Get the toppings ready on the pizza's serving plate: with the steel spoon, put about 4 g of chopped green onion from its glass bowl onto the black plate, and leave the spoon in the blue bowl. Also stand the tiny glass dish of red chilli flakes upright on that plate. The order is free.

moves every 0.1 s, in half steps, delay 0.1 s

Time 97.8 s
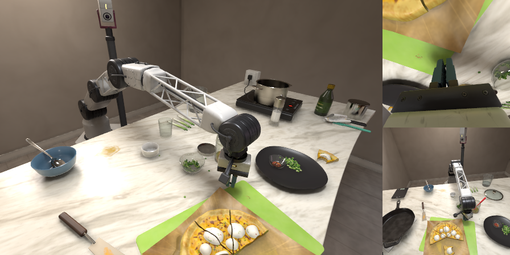C529 R537618370500600500404500529005e425557479

R502478500
hold
hold
hold
hold
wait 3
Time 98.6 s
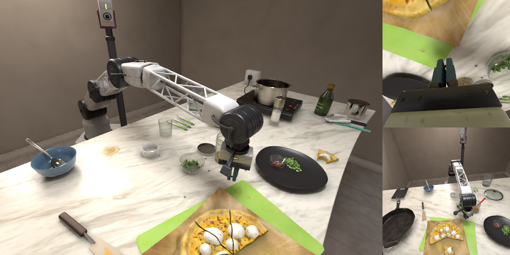C529 R537613370500600500404500529005e425556479

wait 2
R488494510500494500500
R473488521500486500500
R452478539500474500500e458414536
R436480552500462500500
R426482562500458500500
R421490565500458500500
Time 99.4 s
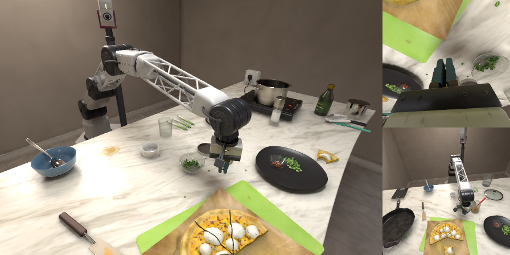C529 R528610377500600500401500512005e417541486

R415500569500456502500
R411506571500454502500
R427528558502464502500
R456552537502478500500
R481566516
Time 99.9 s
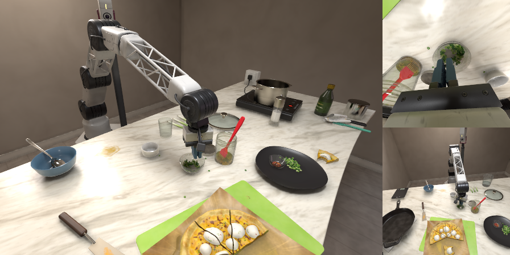C529 R507610394500600500404500473005e401518501

R495554505
R498534500
R500516500
hold
hold
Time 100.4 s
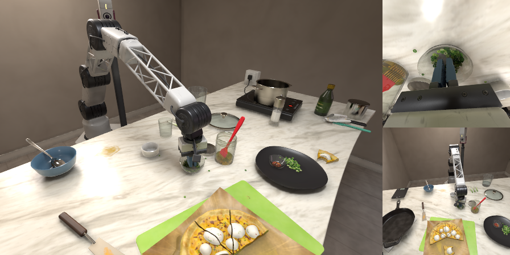C529 R505622397500600500405500470005e401519501

hold
hold
hold
hold
R500500500500498500510
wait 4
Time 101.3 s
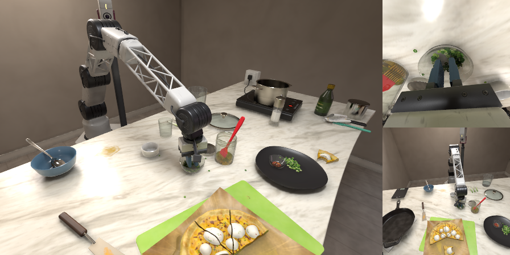C529 R505622396500600500405500469015e401519501

hold
hold
hold
R500480500
R499458496
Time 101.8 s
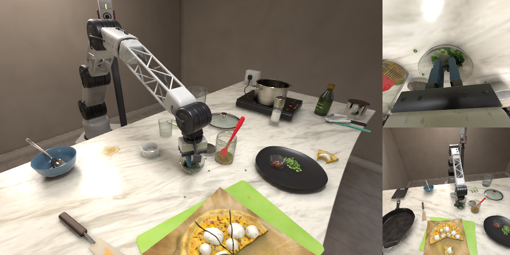C529 R505622396500600500405500469015e401519501

R495440474
R490444447
R486466413
R483494387
R479506374
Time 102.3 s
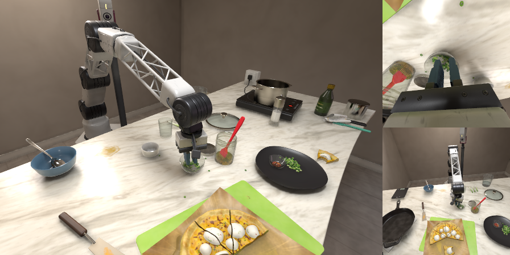C529 R502610383500600500405500469015e400521496

R480512382
R485534417
R492556459
R497562486
R500562498
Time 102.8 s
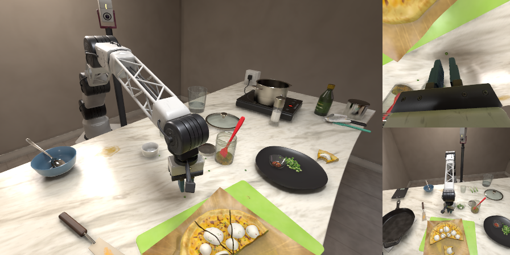C529 R499618361500600501405500469015e403535480

R500550502
R500532500
R500514500
hold
hold
